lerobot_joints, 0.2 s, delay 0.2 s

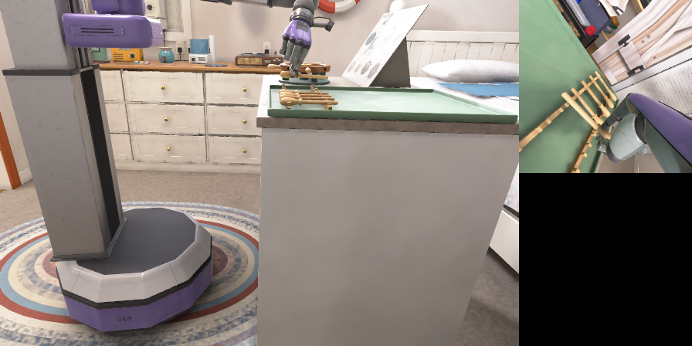R joints 19 83 110 -40 -90 76, 551 -292 933, -28 3 -96, -12 -99 1, 0, tips 15 36 122, 16 63 122, 7 33 79, -8 30 72, -17 31 62. Torso joints 703. Base. Camera 340 -1189 1020, 13 91 -39, 99 -13 2
{"j1.pos": 18.6, "j2.pos": 83.0, "j3.pos": 109.6, "j4.pos": -39.6, "j5.pos": -90.1, "j6.pos": 75.7, "grip.pos": 0, "thumb_x.pos": 14.8, "thumb_y.pos": 36.4, "thumb_z.pos": 121.7, "index_x.pos": 15.8, "index_y.pos": 62.5, "index_z.pos": 122.3, "middle_x.pos": 6.5, "middle_y.pos": 32.7, "middle_z.pos": 79.3, "ring_x.pos": -8.1, "ring_y.pos": 29.8, "ring_z.pos": 71.6, "little_x.pos": -16.8, "little_y.pos": 30.6, "little_z.pos": 62.5, "t1.pos": 702.5, "forward.pos": 0.0, "left.pos": 0.0, "turn_left.pos": 0.0}

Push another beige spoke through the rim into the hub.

{"j1.pos": 11.3, "j2.pos": 85.5, "j3.pos": 93.3, "j4.pos": -40.7, "j5.pos": -80.0, "j6.pos": 55.8, "grip.pos": 0, "thumb_x.pos": 16.7, "thumb_y.pos": 48.4, "thumb_z.pos": 116.7, "index_x.pos": 17.8, "index_y.pos": 51.1, "index_z.pos": 119.2, "middle_x.pos": 6.6, "middle_y.pos": 31.2, "middle_z.pos": 72.8, "ring_x.pos": -8.0, "ring_y.pos": 28.2, "ring_z.pos": 65.5, "little_x.pos": -15.7, "little_y.pos": 30.8, "little_z.pos": 58.5, "t1.pos": 702.5, "forward.pos": 0.0, "left.pos": 0.0, "turn_left.pos": 0.0}
